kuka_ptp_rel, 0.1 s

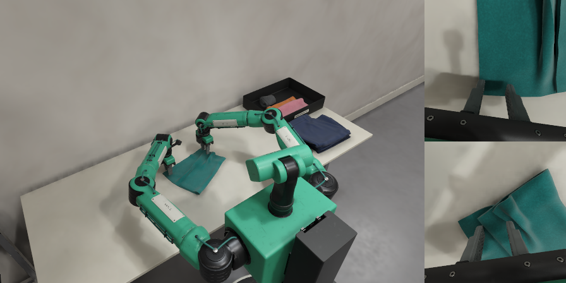R joints 100 18 -115 59 -70 76 -53, 754 -154 897, -1 0 -100, -100 1 1, 36. L joints 93 13 -103 57 99 -81 -48, 752 88 882, 0 0 -100, -100 0 0, 34. Torso joints 574. Base. Camera -321 503 2039, 63 -42 -65, -57 -82 -3

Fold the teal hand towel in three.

R: PTP_REL {A1 -0.47, A2 -0.84, A3 0.33, A4 -1.79, A5 0.10, A6 0.59, A7 -2.71}
R: GRIP(33.3)
L: PTP_REL {A1 -0.04, A2 -0.09, A3 0.01, A4 -0.21, A5 0.05, A6 -0.14, A7 0.39}
